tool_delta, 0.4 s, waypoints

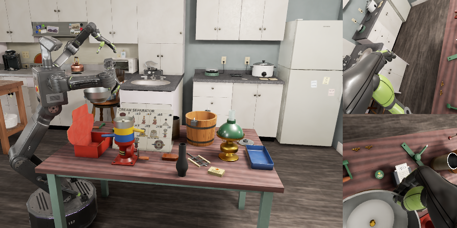R -457 412 1869, -40 88 -24, 76 47 45, 0, tips 16 40 124, 22 52 126, 4 51 126, -12 47 121, -28 49 109. L -523 138 2095, 0 100 0, -82 0 -57, 96, tips 15 29 113, 21 -122 114, 4 -122 115, -13 -123 111, -29 -119 91. Base. Camera 748, 0 30 95, 100 -1 0

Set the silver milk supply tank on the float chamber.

R403504469500503505500t501519492i498485494m501492497r500500500l501500500 L500500500500500500500t500500500i500499499m500500500r500500501l500500501 B499501500
